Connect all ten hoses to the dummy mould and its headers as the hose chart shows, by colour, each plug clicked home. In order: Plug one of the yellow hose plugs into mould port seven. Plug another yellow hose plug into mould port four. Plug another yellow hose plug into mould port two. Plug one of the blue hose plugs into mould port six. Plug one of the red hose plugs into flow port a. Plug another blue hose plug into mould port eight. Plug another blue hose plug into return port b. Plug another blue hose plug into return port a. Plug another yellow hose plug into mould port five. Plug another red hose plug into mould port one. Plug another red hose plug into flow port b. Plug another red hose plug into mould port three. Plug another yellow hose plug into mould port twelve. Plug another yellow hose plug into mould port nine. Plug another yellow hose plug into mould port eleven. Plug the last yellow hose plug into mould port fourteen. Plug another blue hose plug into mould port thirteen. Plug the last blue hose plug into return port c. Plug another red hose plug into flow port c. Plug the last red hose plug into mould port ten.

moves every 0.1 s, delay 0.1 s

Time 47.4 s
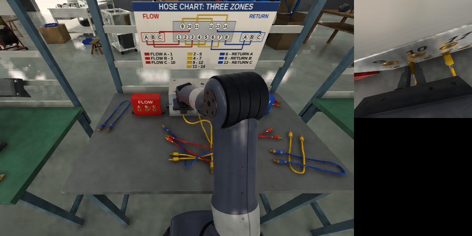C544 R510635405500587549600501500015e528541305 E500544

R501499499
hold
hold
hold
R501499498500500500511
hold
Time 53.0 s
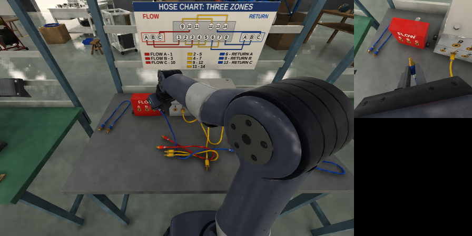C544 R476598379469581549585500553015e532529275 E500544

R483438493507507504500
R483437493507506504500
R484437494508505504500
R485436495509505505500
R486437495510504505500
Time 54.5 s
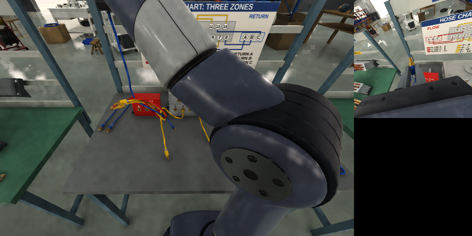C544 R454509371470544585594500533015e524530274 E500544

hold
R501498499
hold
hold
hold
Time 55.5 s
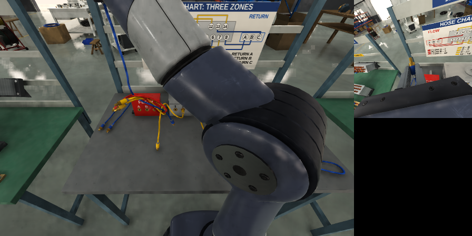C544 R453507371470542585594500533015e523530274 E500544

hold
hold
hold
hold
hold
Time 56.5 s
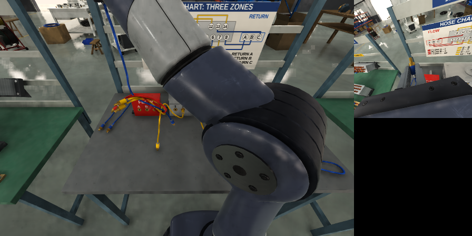C544 R453507371470542585594500533015e523530274 E500544

hold
hold
R505512496498502499500
R509526492497504499500
R513536487495504498500
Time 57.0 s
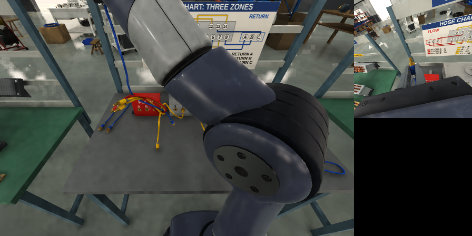C544 R454511370472544585595500531015e526529271 E500544

R515543485494505498500
R515546485493506498500
R515547485493506498500
R515547485493506498500
R515546486493506498500
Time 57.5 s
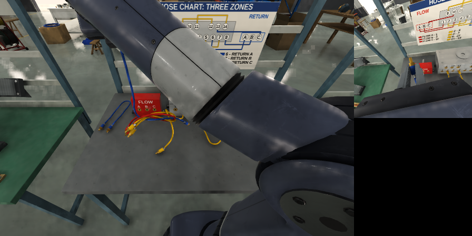C544 R461535362481553583598500522015e536528262 E500544

R515547485493506499500
R515546486493506499500
R518545488492505499500
R523544491492505499500
R530541496492506499500
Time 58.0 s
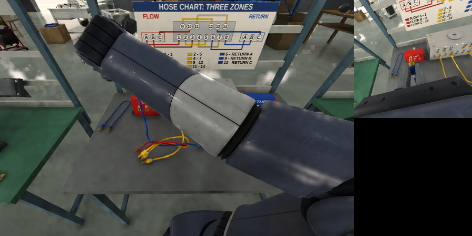C544 R469560356491564576599500512015e542528258 E500544

R534537501493506499500
R538532506493505499500
R541527510493505500500
R543524512493505500500
R543522513494505500500
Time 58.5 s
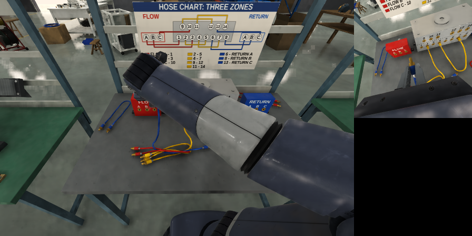C544 R489578358498573568600500502015e545528253 E500544

R542522513495505499500
R542523514494504499500
R542523515494503500500
R542523515495503500500
R540523515496502500500
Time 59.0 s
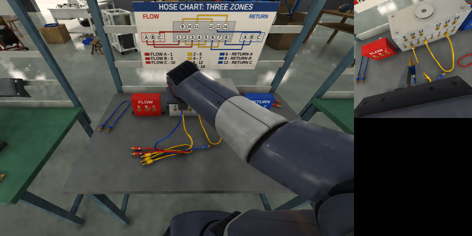C544 R511591366503580560600500495015e542528254 E500544

R539525517496501500500
R537525518497500500500
R537525519497499500500
R536525519497498500500
R535526519498498500500
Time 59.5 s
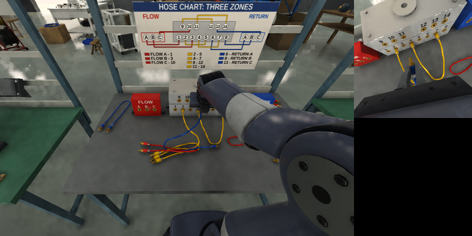C544 R532605376503584555600500495015e539528266 E500544

R535526520498498499500
R534527521498497499500
R531530522498497500500
R526531523499498500500
R519532523
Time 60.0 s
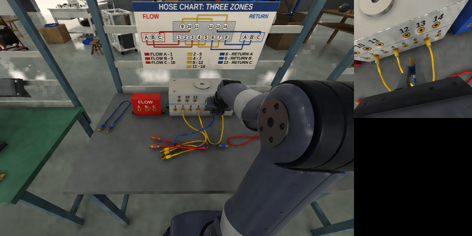C544 R550621388500586551600500499015e542531285 E500544

R513530522500499500500
R507525518
R503518513
R500510506
hold
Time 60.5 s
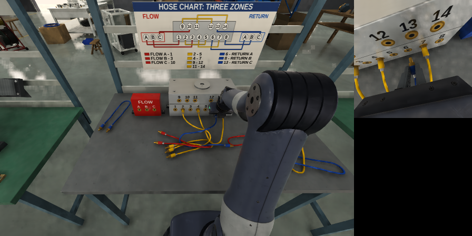C544 R555634397500586551600500500015e545536298 E500544

hold
hold
R501499500
hold
hold
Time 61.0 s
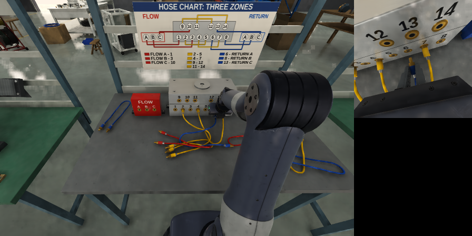C544 R555635398500586551600500500015e545536298 E500544

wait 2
R500499500
R500499505498500499500
R500499511497500499500
R500500512498500500500
R500499509
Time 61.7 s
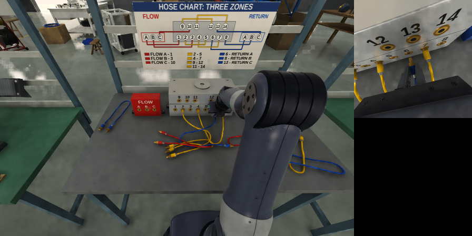C544 R555634401501587549600499500015e545538301 E500544

R500499508
R500499508
hold
R501498503
hold
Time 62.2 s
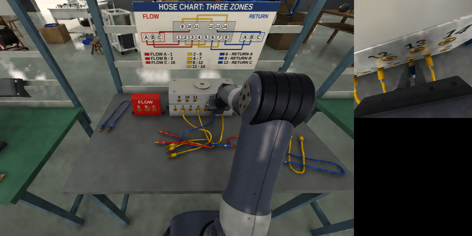C544 R554635404500588548600500500015e545539304 E500544

hold
hold
R501498507
R501498511
R501498512
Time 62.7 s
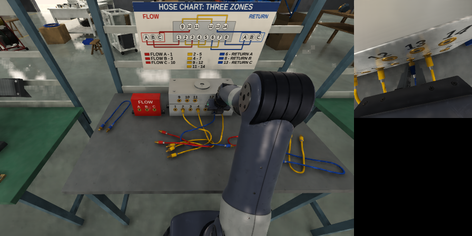C544 R554635405500588547600500500015e545540305 E500544

R501498513
R501498513
R501498508
R501498504
R501498500
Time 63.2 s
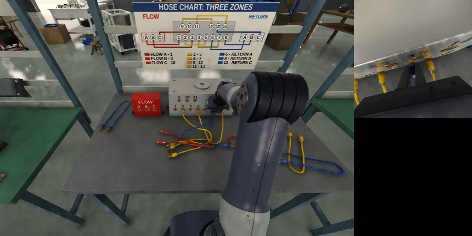C544 R554635407500589546600500500015e545540306 E500544

R501498498
R501498497
hold
hold
R500499499
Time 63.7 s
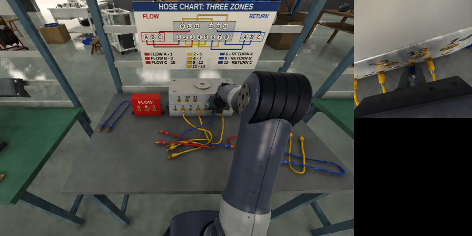C544 R554635406500588548600500500015e545540304 E500544

hold
hold
hold
R501499498500500500511
hold
hold
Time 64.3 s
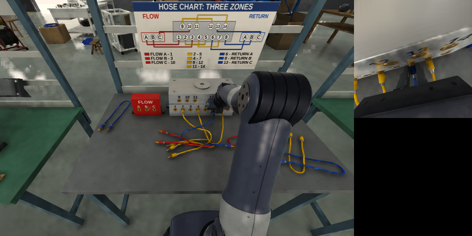C544 R555635406500588548600500500026e545540305 E500544

hold
R499494498
R499482493500499500500
R491473486501494500506
R473475476500484501500
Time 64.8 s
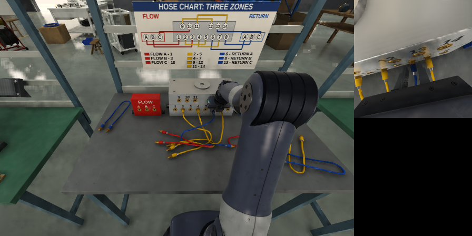C544 R551627402497587549600500507032e544537299 E500544

R456482469500474501500
R447491466500468500500
R441497465500464500500
R440500465500463501500
R441501464500464502500
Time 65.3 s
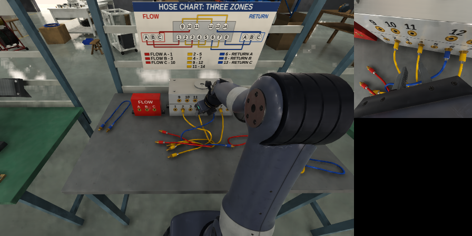C544 R525623386472587540582499558032e540532287 E500544

R442501463500464502500
R442502463500464501500
R444506464500465501500
R448510465499467501500
R457512470499472501500
